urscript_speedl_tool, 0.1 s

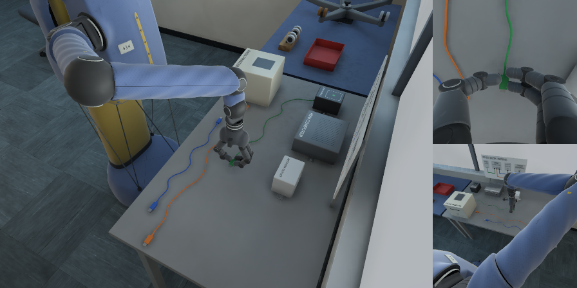R 55 933 769, 0 100 -7, 92 -3 -38, 7, tips 0 -18 158, 15 10 159, -15 15 160. Base. Camera 976, -1 73 68, 100 1 0

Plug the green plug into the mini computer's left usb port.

speedl(in_tool([0.238, 0.103, -0.047, -0.04, 0.03, -1.10]), a=5)
rq_move(255)
set_thumb([0.000, 0.000, 0.000])
set_index([0.000, 0.000, 0.000])
set_middle([0.000, 0.000, 0.000])
set_base([0.000, 0.000, 0.00])
